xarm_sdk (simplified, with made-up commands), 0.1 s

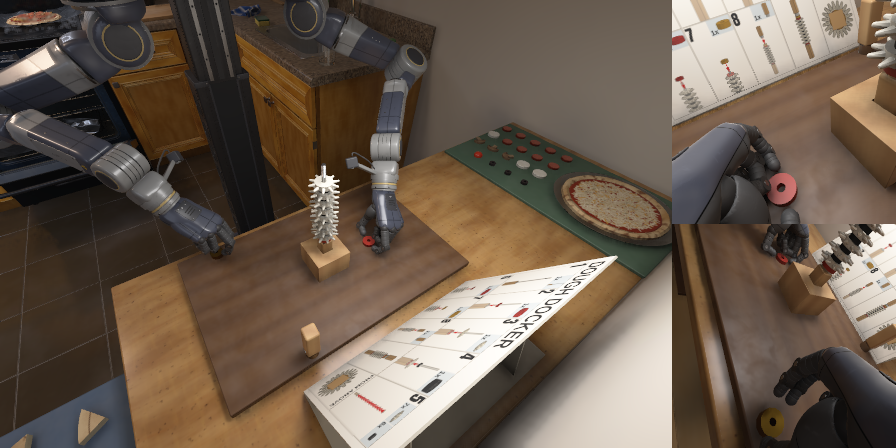R 363 -210 47, 0 0 -100, 71 70 0, 39, tips 15 20 125, 24 73 125, 6 73 125, -10 40 66, -21 39 60. L 524 109 13, -5 -40 -91, -99 13 0, 24, tips 17 -20 106, 17 -74 107, 6 -44 75, -10 -40 66, -21 -39 60. Base. Camera 878 -225 584, -57 39 -72, 55 84 2
right.set_servo_cartesian([363.3, -210.1, 46.8, 180.0, 0.0, 134.8])
right.set_gripper_position(344)
right.move_thumb(15.5, 19.6, 124.6)
right.move_index(23.7, 73.4, 125.3)
right.move_middle(6.1, 73.5, 125.2)
right.move_ring(-9.6, 40.1, 66.1)
right.move_little(-21.4, 38.8, 59.9)
left.set_servo_cartesian([523.8, 109.0, 12.6, -179.8, -23.9, -97.8])
left.set_gripper_position(217)
left.move_thumb(16.6, -19.6, 105.9)
left.move_index(16.5, -74.5, 107.4)
left.move_middle(5.9, -43.6, 74.6)
left.move_ring(-9.8, -40.0, 66.1)
left.move_little(-21.3, -39.2, 59.6)
base.move(0.0, 0.0, 0.0)

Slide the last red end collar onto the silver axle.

right.set_servo_cartesian([363.7, -210.1, 47.3, 180.0, -0.1, 134.7])
right.set_gripper_position(342)
right.move_thumb(15.4, 19.1, 124.6)
right.move_index(24.4, 73.5, 125.3)
right.move_middle(5.5, 73.7, 125.1)
right.move_ring(-10.5, 40.1, 65.6)
right.move_little(-21.2, 38.6, 59.8)
left.set_servo_cartesian([523.6, 109.1, 11.6, -179.9, -23.9, -97.7])
left.set_gripper_position(220)
left.move_thumb(16.6, -20.6, 106.9)
left.move_index(16.5, -72.7, 108.0)
left.move_middle(5.9, -43.6, 74.7)
left.move_ring(-10.6, -40.0, 66.1)
left.move_little(-20.9, -38.5, 59.2)
